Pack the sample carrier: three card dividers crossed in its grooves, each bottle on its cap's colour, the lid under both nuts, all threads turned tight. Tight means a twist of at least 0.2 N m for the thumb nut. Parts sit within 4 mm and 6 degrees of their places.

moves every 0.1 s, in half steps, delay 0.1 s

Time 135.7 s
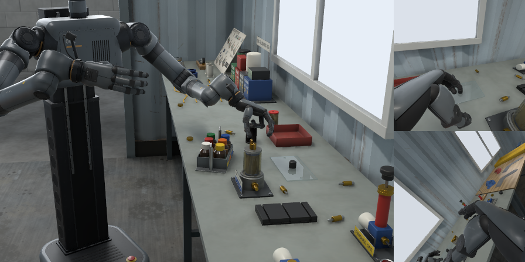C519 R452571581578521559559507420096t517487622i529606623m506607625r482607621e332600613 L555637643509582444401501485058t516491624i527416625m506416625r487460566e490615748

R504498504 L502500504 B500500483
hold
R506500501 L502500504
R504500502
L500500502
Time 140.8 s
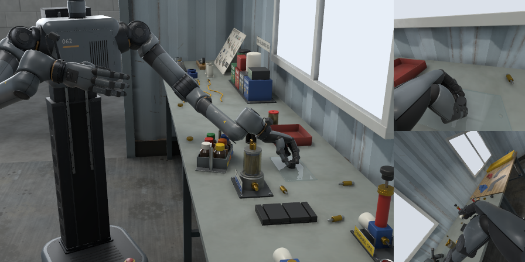C519 R443571578582521554554507416096t517487622i529606623m506607625r482607621e325600616 L587664643534582454420499440019t516474623i525439625m506439624r487460565e491615718

Lt502480494i499511496m500508496r500500497
hold
L500498500r500500497
L500482500
L500458500r500500497
L500448500r500499497
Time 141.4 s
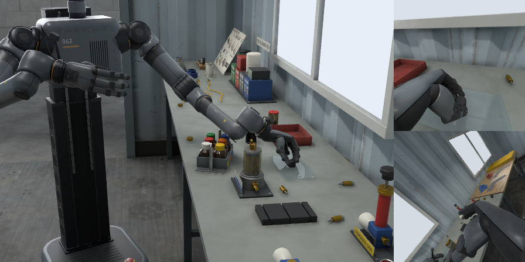C519 R444571577582521554554507416096t517487622i529606623m506607625r482607621e325600616 L587661643534582454420499440018t516474623i525439625m506439624r487460560e492615718

L500452502t503479494m500510496
L500468502t504476492i499513495m500511495
L500486500t504474491i499515495m500512495r500499499
Lt504472490i499515494m500513494r500498499
hold
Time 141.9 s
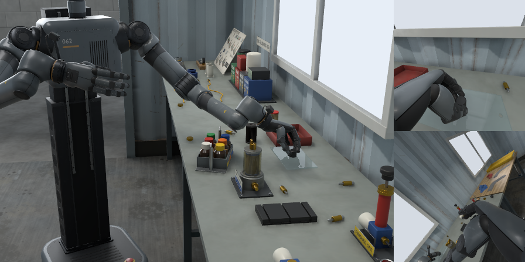C519 R443571578582521554554507416096t517487622i529606623m506607625r482607621e325600616 L587653643534582454420499440018t516473623i525439625m506439624r487458557e493614720

Lt504473491
R498492500e500492500 L498492500e504488502
R500478500e500478500 L498476500e504472502
R500462502e500462500 L500460502e502460500
R498450502e500454498 L498450502e502456500
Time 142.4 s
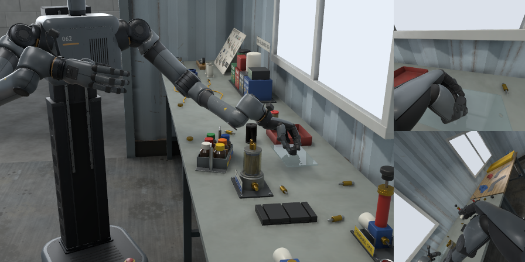C519 R444568577582521554554507416096t517487622i529606623m506607625r482607621e325598616 L587649643534582454420499440018t516473623i525439625m506439624r486457556e493611720

R498446502e500452496 L498446500e502456500
R498452500e500456498 L500452500e502458500
R500458500e500458500 L500458500e502458500
R500468500e500464502 L500466500e500460498
R500482500e498476504 L500480502e498470498
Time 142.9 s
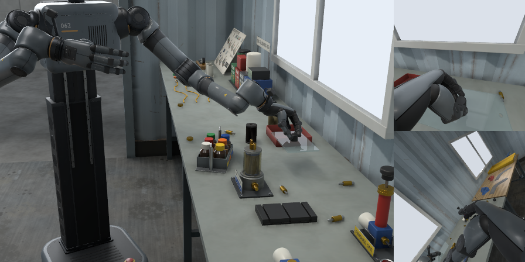C519 R444554578582521554554507416096t517487622i529606623m506607625r482607621e325586615 L587637643534582454420499440018t516473623i525439625m506439624r486457556e494599721

Re500492502
L498500500
hold
hold
R498498502
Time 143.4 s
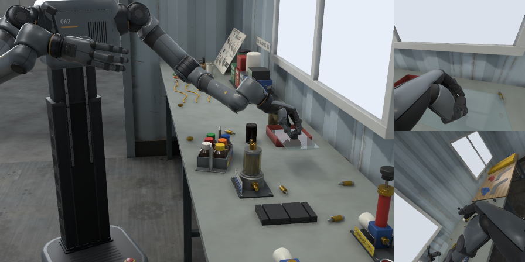C519 R444553577582521554554507416096t517487622i529606623m506607625r482607621e325583616 L587636643534582454420499440018t516473623i525439625m506439624r486457556e493596721

B500500506
B500500520
L500498502 B500500538
R504500504 L502500506 B500500553
R508498505 L505502508 B500500563
